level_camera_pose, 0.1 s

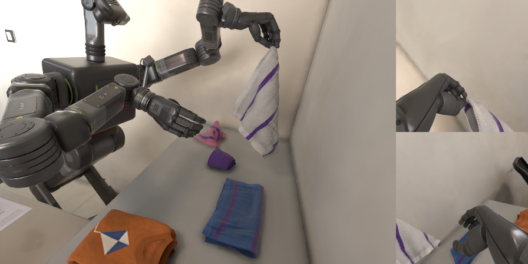R 16 212 584, 87 38 33, 36 0 -93, 40, tips 15 19 124, 21 74 126, 4 74 126, -13 75 122, -28 76 109. L 232 1 721, 64 77 8, -76 64 -10, 0, tips 14 -46 122, 21 -58 126, 4 -51 124, -13 -51 122, -27 -52 109. Base. Camera 1304, 4 40 92, 100 -9 0
R504553396587538533536500407040t500500500i500500500m500500500r500500500l500500500 L558500430564577508424564490000t500500500i500500500m500500500r500500500l500500500 B500500500

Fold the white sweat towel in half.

Rt500501500m500499500l500499500 L558500428564576511425565487000t503485493i499513495m500501499
